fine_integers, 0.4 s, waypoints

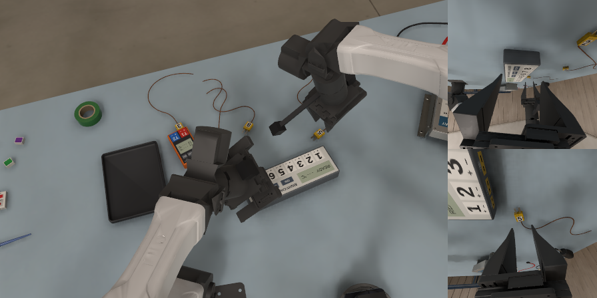R 393 -26 887, 16 -29 -94, 87 49 -1, 34. L 260 161 914, 34 -62 -70, 93 31 18, 75. Camera -81 196 1670, 50 0 -87, -14 -99 -8
39313,-2632,88721,14280,24606,-2545,3418,25994,16107,91359,14703,18770,-3942,7500

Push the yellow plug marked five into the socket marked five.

39310,-2633,88722,14284,24615,-2551,3449,25771,15917,91207,15310,18091,-3695,7500
